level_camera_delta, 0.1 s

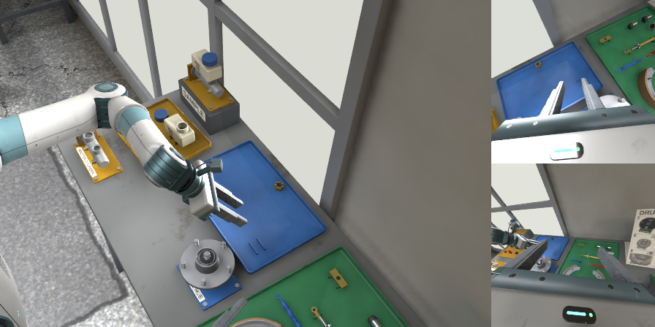R 46 778 289, 47 43 77, 71 34 -62, 128. L -7 998 680, 58 80 12, 19 0 -98, 43. Camera 1130, 1 77 64, 100 -1 0

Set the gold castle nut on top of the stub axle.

R500500500 L538519557500487499500
